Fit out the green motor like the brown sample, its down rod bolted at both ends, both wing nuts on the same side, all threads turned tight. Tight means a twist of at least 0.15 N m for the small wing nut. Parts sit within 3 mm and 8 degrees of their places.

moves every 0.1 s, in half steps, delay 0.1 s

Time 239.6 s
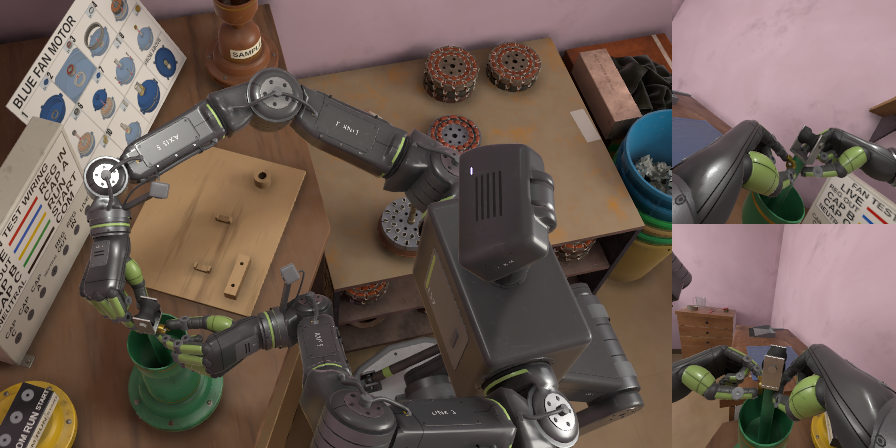C559 R432782371540579453470462412003t515533624i516557625m507545562r489543556l478542551e478755459 L442782369404515524528551581004t515467624i515439626m507457574r490459566l478460559e511745322

L515502491516500495500
L516500489568500477500i500503499e504514450
L513498493575500475500i500502500
L508496496538500487500t501501500i500499500
L504498498510500497500t502501500
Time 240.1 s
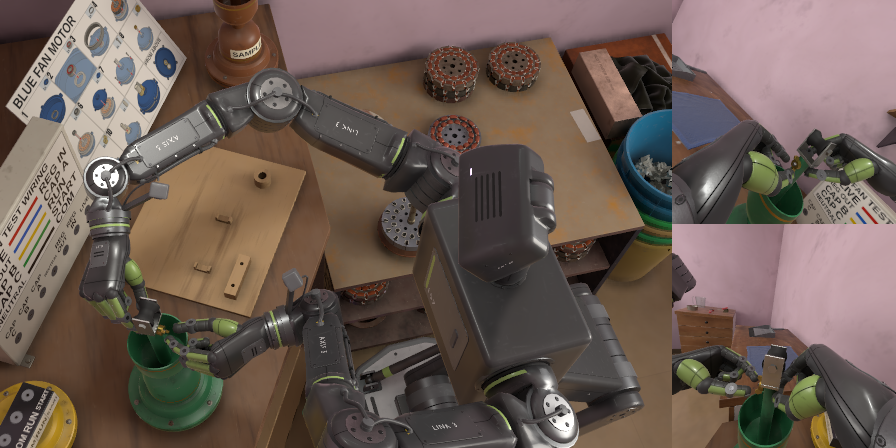C559 R432782371539579453470463412003t515534624i516557625m507545562r489543556l478542551e479755459 L445783368406517530533515593002t513466624i516441625m507457574r490459566l478460559e511747313

hold
hold
hold
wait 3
L502496497
hold
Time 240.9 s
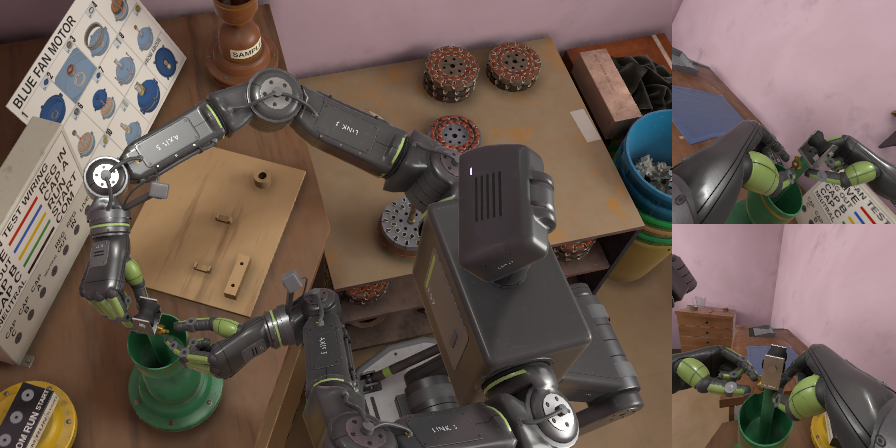C559 R432782371539579453470463412003t515534624i516557625m507545562r489543556l478542551e479755459 L445783368406517530533515593003t515467624i516440625m507457574r490459566l478460559e511747313

hold
hold
L501498496545500484500
L499500492590500469500
L500500490607498464500
L502500494608496462500
